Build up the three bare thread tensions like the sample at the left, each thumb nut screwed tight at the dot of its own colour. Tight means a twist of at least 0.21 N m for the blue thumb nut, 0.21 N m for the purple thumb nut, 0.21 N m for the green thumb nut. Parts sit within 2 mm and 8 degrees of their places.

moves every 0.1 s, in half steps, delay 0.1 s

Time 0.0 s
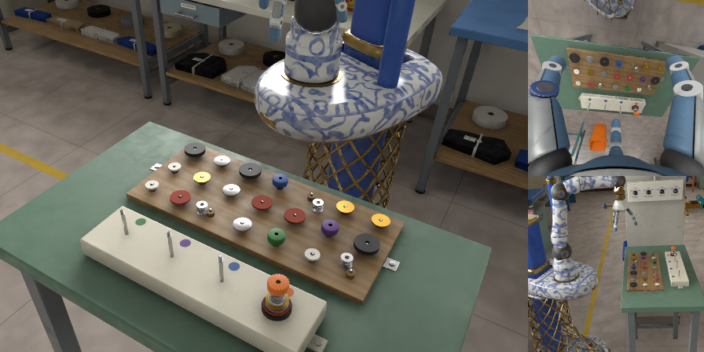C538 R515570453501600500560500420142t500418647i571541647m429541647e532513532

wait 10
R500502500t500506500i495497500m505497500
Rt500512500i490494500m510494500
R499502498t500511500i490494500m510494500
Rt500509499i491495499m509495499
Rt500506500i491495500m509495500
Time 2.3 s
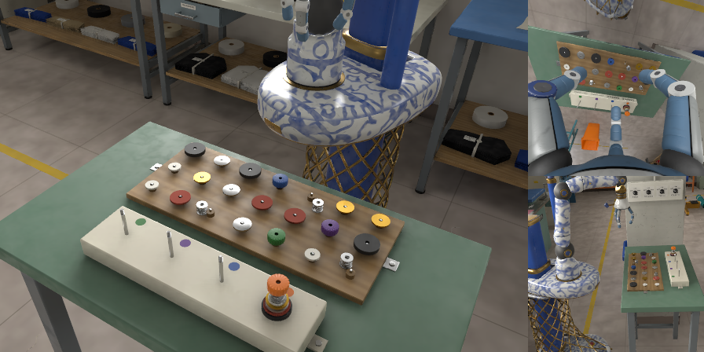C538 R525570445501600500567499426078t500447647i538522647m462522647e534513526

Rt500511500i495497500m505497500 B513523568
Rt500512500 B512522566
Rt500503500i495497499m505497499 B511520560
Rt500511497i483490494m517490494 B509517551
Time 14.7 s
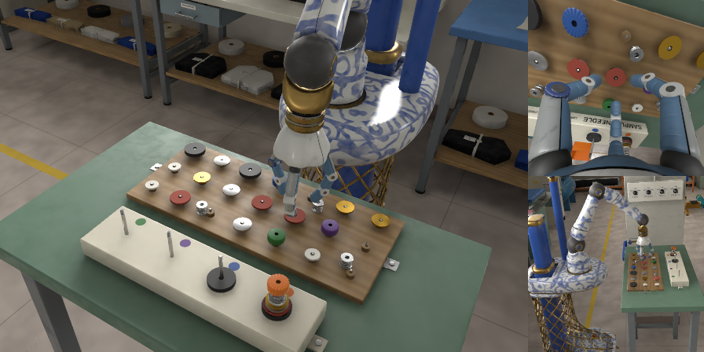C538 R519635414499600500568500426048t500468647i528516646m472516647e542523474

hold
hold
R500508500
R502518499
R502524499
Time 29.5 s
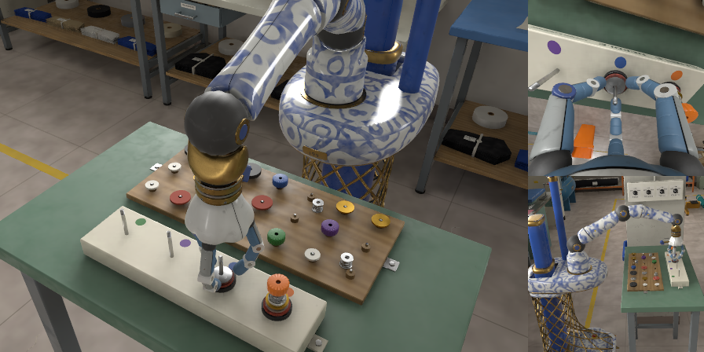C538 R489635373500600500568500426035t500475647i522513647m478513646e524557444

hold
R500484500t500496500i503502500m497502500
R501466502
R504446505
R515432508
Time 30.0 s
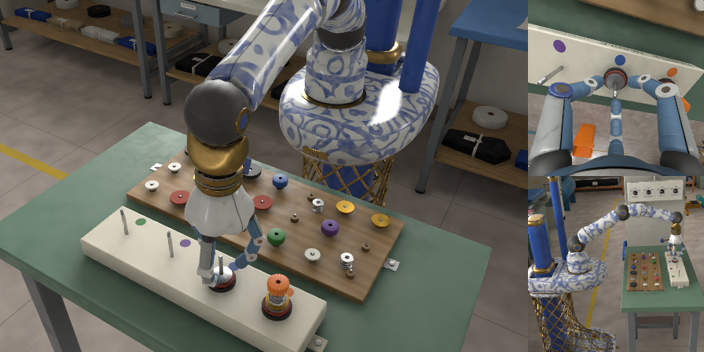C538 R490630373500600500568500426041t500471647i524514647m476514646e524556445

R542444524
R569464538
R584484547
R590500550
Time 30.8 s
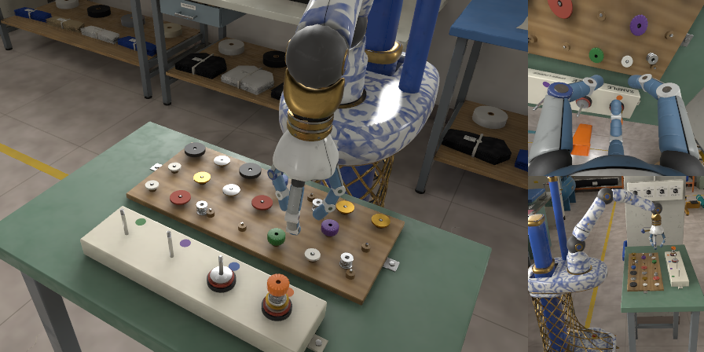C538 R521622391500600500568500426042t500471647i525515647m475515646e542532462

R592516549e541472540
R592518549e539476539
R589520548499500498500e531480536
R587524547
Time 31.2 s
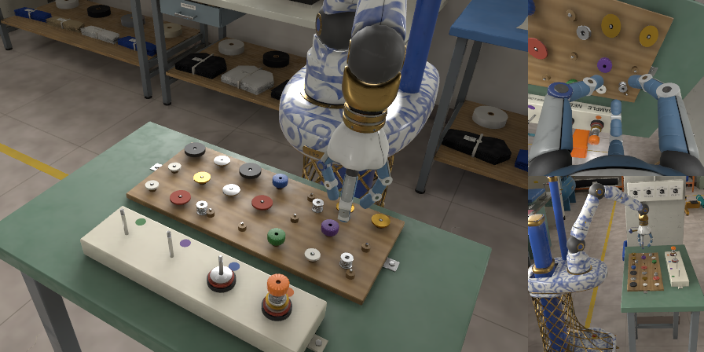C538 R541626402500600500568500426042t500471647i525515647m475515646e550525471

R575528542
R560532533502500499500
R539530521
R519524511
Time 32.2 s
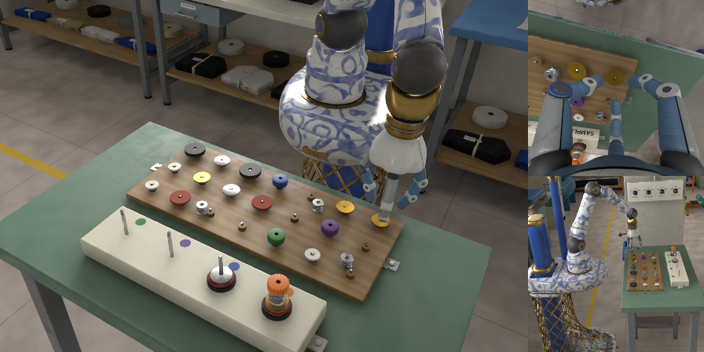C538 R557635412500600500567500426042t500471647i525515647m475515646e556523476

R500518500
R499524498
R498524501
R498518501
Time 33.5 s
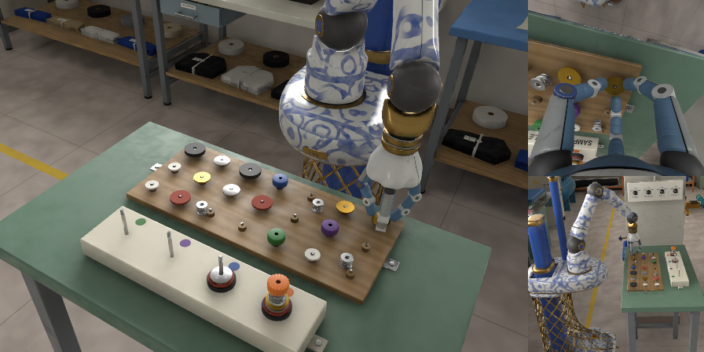C538 R557642411500600500567500426028t500478646i518510646m481511646e557526472

Rt500505500i497498500m504498500
Rt500505500i496498500m504497500
Rt500505500i496498500m504498500
Rt500505500i496498500m504498500
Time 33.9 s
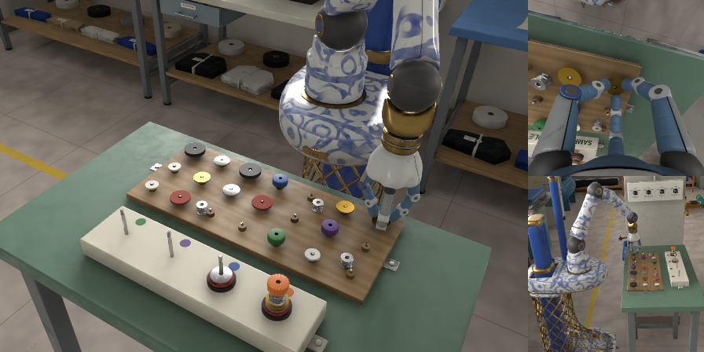C538 R557642411500600500567500426019t500483646i515509646m485509647e557525472

Rt500501500i499499500m501500500
Rt500506497i492495496m508495496
Rt500512494i485491491m515491491
Rt500516491i480488487m520489487
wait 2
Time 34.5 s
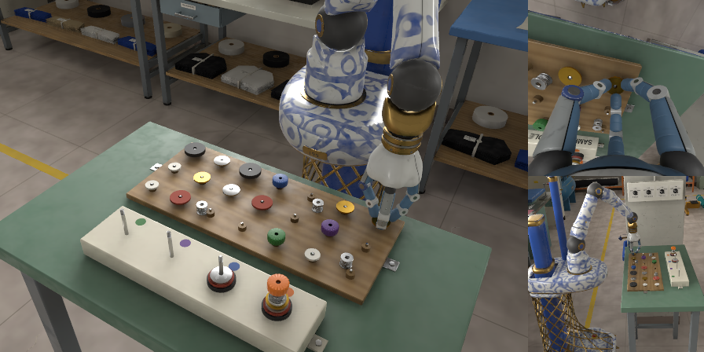C538 R557642411500600500567500426018t500484647i515509647m486508647e557525472

R500486500
R495468498
R476448487
R452436474
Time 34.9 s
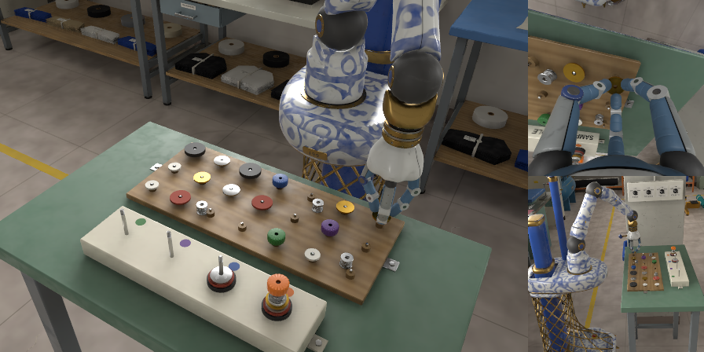C538 R556637411500600500568500426018t500484647i515508647m486508647e556524474

R429444463
R414458454
R409470448
R407476449e477524460
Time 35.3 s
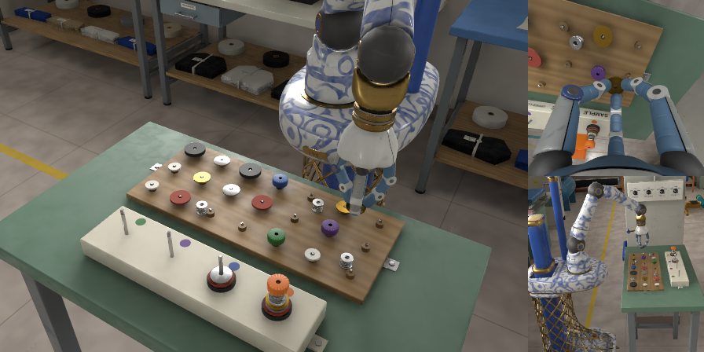C538 R540626402501600500567500426018t500484647i515509647m486508647e551524473

R405480450
R404482448
R404486446
R404488448
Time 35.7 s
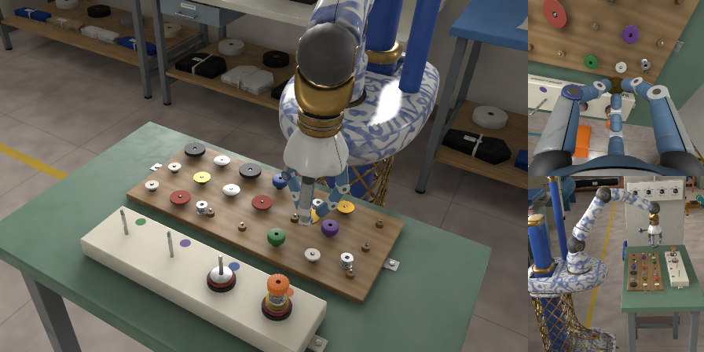C538 R520622390501600500568500426017t500484647i515509647m486508647e544530464

R404492448
R407496449
R415500452
R428506459
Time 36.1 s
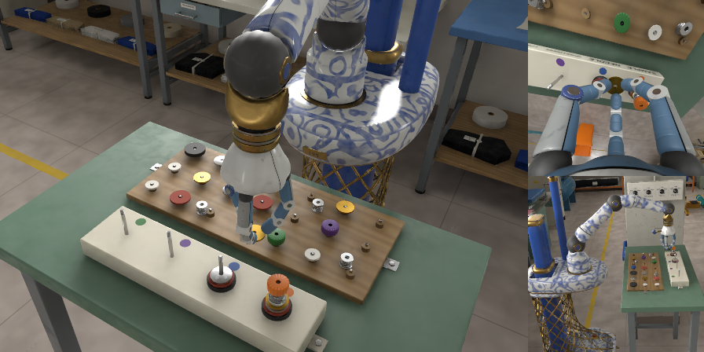C538 R499620378501600500568500426017t500484647i515509647m486508647e532542453

R451510472
R473512484
R490508494
hold
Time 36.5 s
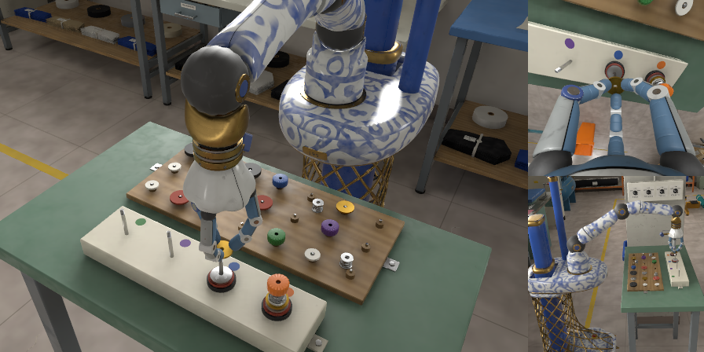C538 R490622373501600500568500426017t500484647i515509647m486508647e524554446

R500498500
hold
hold
hold
R500504500501500502500
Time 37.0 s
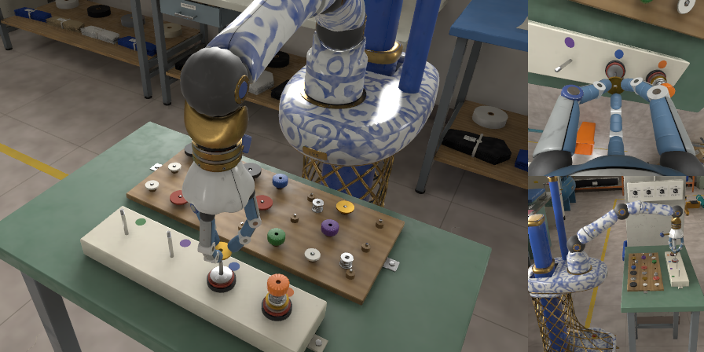C538 R490622373500600499568499426017t500484647i515509647m486508647e524554446

R499508498
R499510498
R498512501
R498516501
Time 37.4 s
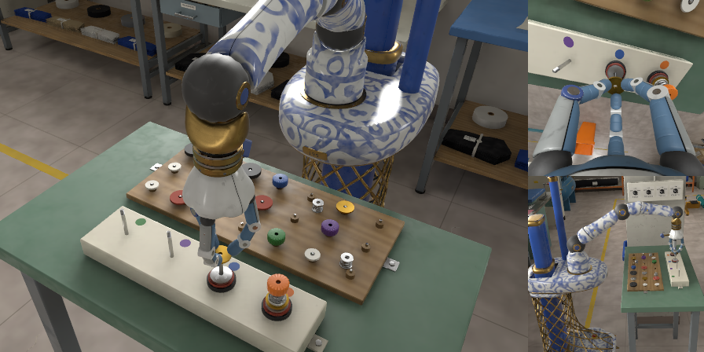C538 R489624372500600500568500426017t500484647i515509647m486508647e524555446

R500520500
R500526500
R500530500
R500528500
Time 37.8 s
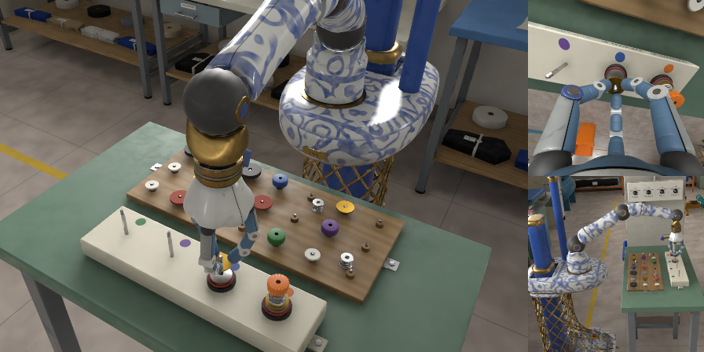C538 R489629373500600500567500426018t500484647i515508647m486509647e524555445

R500522500
R500512500
R500506500
Rt500510494i486492491m513492491
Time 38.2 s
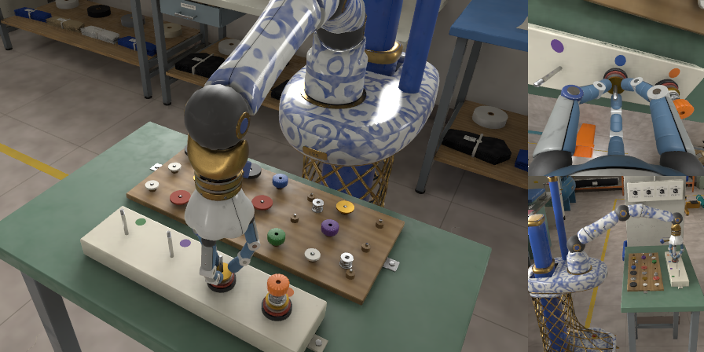C538 R489633373500600500567500426018t500484647i515508647m486509647e524556445

Rt500499498i497499497m501498497
Rt500492500i505504499m493503499
Rt500491501i507505500m492504501
Rm492505501
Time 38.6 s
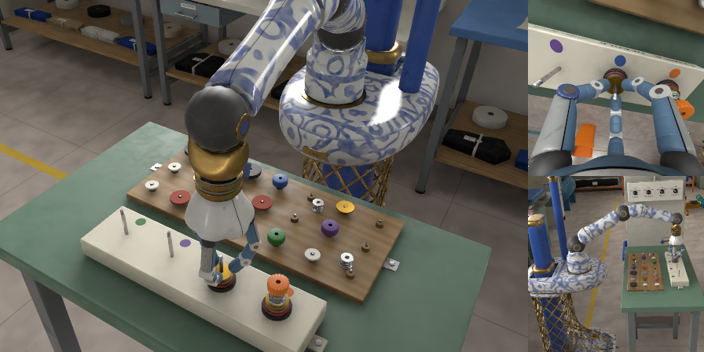C538 R489634373500600500567500426024t500479646i517510646m483509645e524557445

Rm496502501
Rt500499500i501500500m499501500
Rt500501500
Rt500501500
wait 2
R500486500t500499500
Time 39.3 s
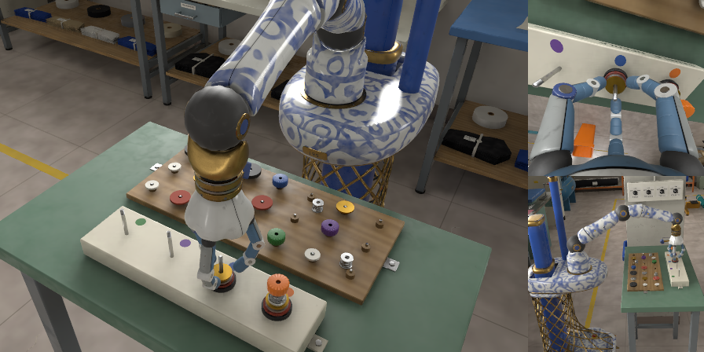C538 R489634373500600500567500426035t500475647i522513647m478513647e524557445

R501468502
R508448503
R520438508
R546450522
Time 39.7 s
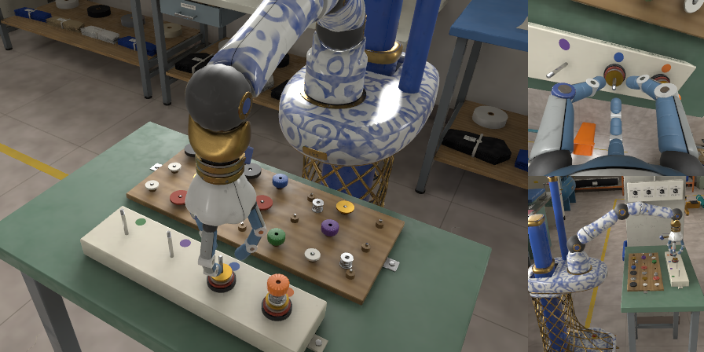C538 R491625373500600500568500426035t500474647i522513647m478513647e524554446

R573472536e556434533
R586494541
R589512544
R589526542
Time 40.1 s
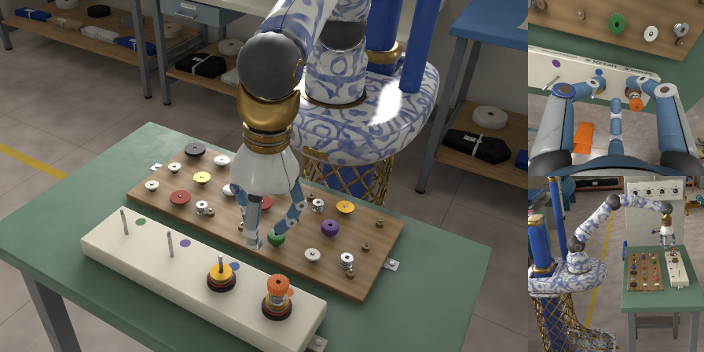C538 R507621381499600499568500426035t500474647i522513647m478513647e534541453

R583536540
R568546532
R550548525
R528540513
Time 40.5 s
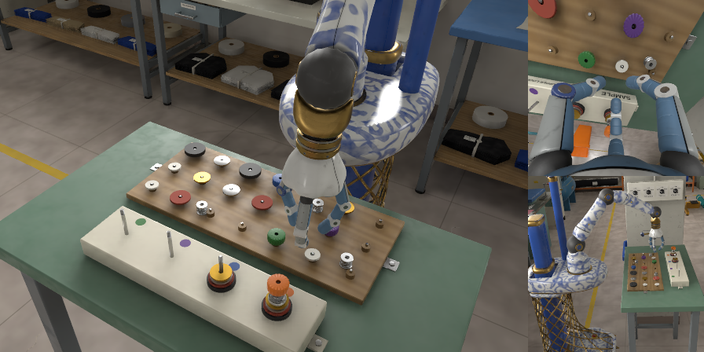C538 R523630389499600500568500426035t500474647i522513647m478513647e543534460

R512526506
R503514501
hold
hold
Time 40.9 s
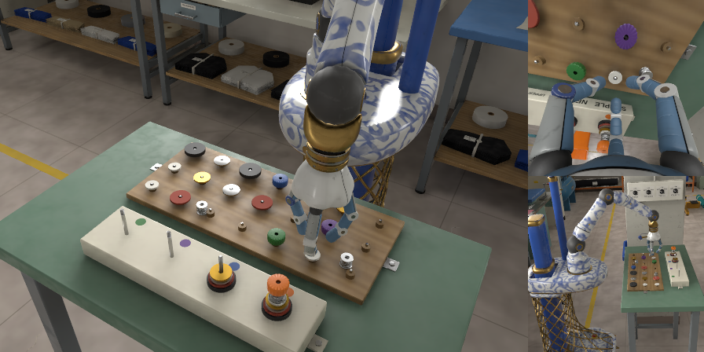C538 R525635390499600500567500426035t500474647i522513647m478513647e545534459

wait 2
R500508500
R500518500
R500522500
R498524501
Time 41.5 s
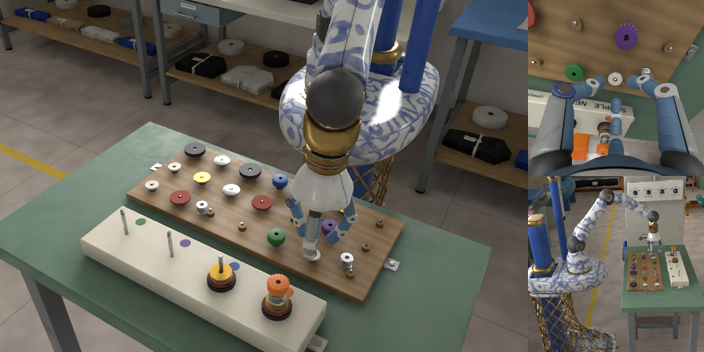C538 R525637390500600500567500426035t500474647i522513647m478513647e545535458

R498520501
R500514500t500503500i497499500m502499500
R500510500t500504498i495497498m505497498
R501506502t500502500i498499500m502499500
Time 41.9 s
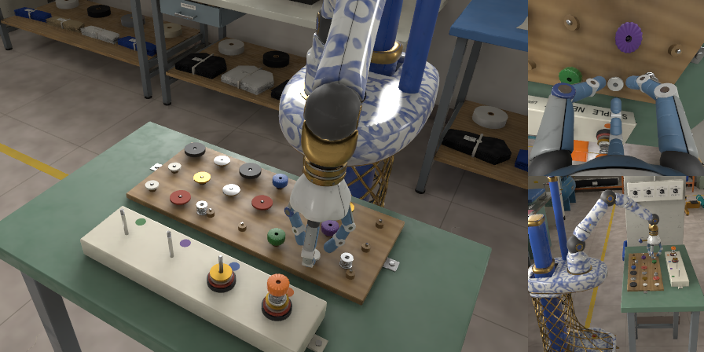C538 R525641390500600500567500426034t500475647i522512647m478513647e544536457

Rt500504499i495497498m505497498
R500500500t500508497i490494496m510494496
Rt500501500i499499500m501500500
Rt500503499i496498499m504498499
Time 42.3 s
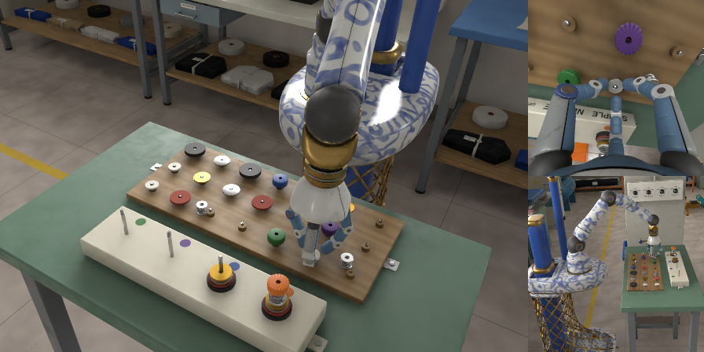C538 R525642390500600500567500426020t500481645i515509644m485509644e544537457

Rt500500502i501501503m498501503
Ri500500502m500500502
Rt500502502i499499502m501499502
Rt500504501i497498501m503498501
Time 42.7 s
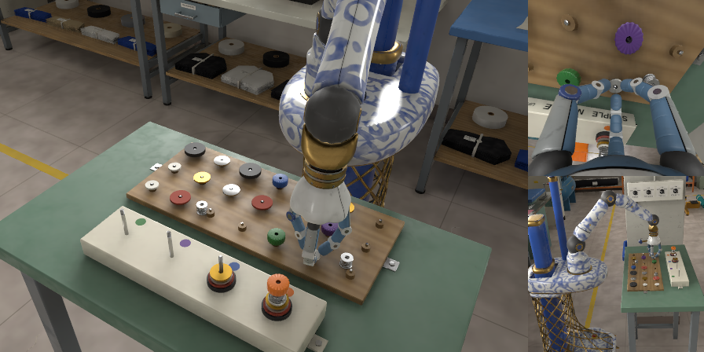C538 R525642390500600500567500426018t500482646i514508646m486509646e544537457

Rt500505500i496498500m504498500
Rt500506500i495497500m505497500
Rt500504498i494497497m506497497
Rt500510494i487493492m512493492
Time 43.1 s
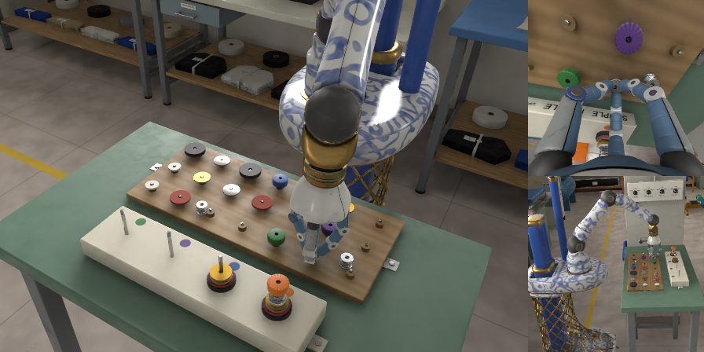C538 R525642390500600500567500426011t500487648i511507648m488507648e544537457

Rt500515491i481489487m519489487
Ri481489487
Rm520489487
hold
Ri480489487
R500498500
R500488500
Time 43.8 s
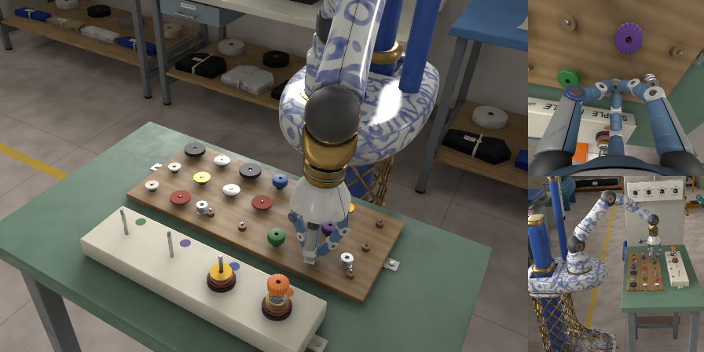C538 R525642390500600500567500426011t500487647i511507647m488507647e544537457

R500472500
R492448497e502486514
R483430492e499484516
R463426482e487494506
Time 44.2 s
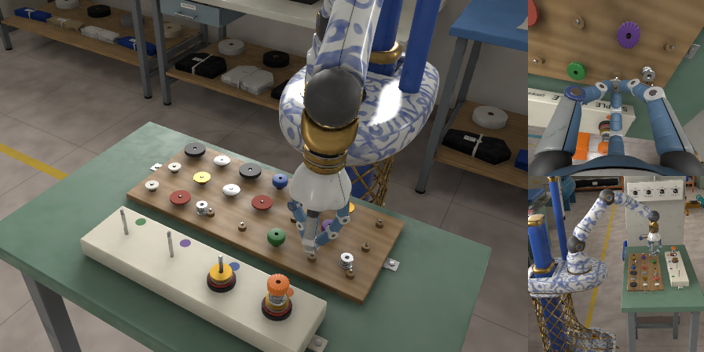C538 R524634390500600500567500426011t500487647i511507647m488507647e545535459

R442434472
R426454464
R418472462
R412486460
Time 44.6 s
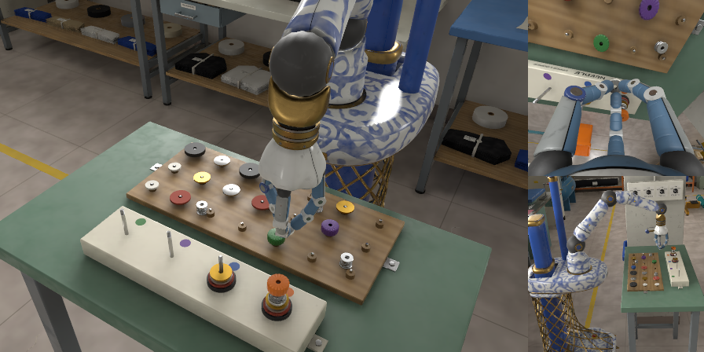C538 R511621383500600500568500426011t500487647i511507647m488507647e540536457

R414494459
R426504464
R440510471
R460512481
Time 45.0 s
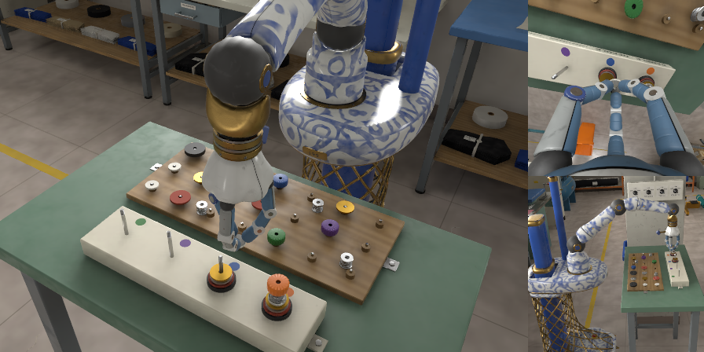C538 R494621375500600501568500426011t500487647i511507647m488507647e528548449

R478512491
R492506497
R497502499
hold
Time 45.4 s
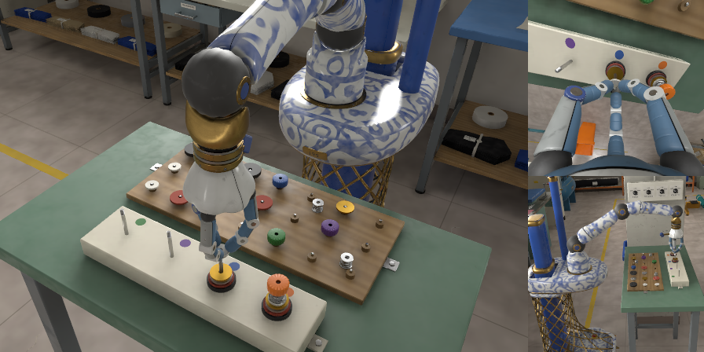C538 R490623373500600500568500426011t500487647i511507647m488507647e524554446

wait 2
R500502500
R500508500
R500512500
R500512500
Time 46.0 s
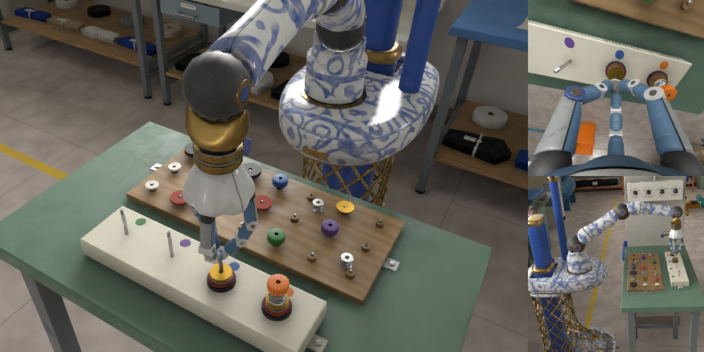C538 R490624373500600500568500426011t500487647i511507647m488507647e524554446

R500514500
R500516500
R500522500
R500526500
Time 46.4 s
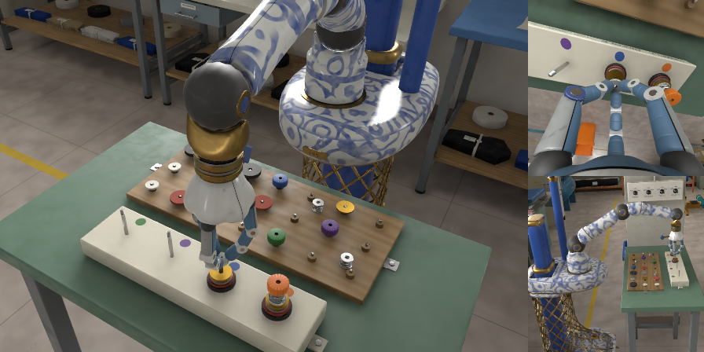C538 R490627373500600500568500426011t500487647i511507647m488507647e524555446

R500524500
R500520500
R500512500
R500506500i481489487m519489487
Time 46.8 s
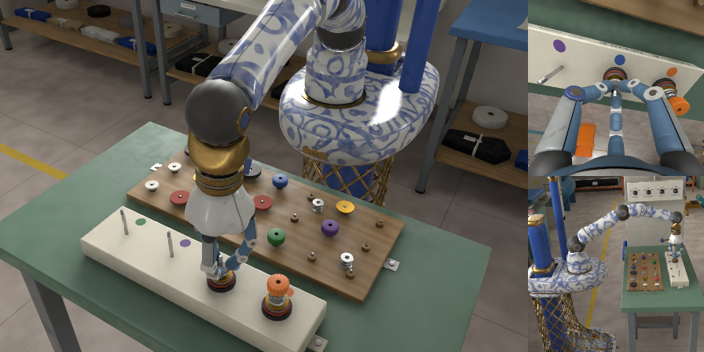C538 R490632373500600500567500426011t500487647i511507647m488507647e524556445

Rt500510494i487492491m514492491
Rt500500498i498499497m502499497
Rt500493500i506504499m494503499
Rt500492501i508505500m493504500
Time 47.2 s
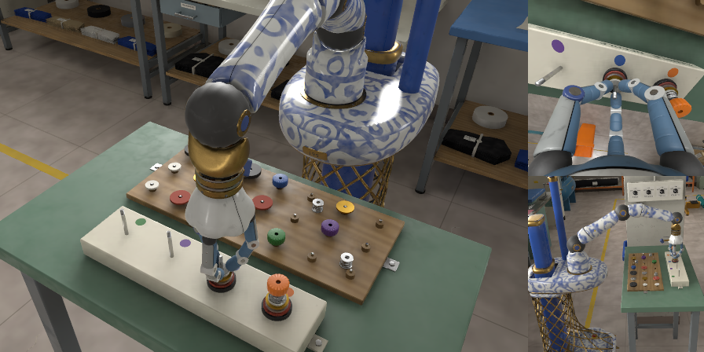C538 R490633373500600500567500426012t500486646i512506646m488507646e524556445

Rt500493501m493504501
Ri504502501
Rt500499500i501500500m499501500
hold
hold
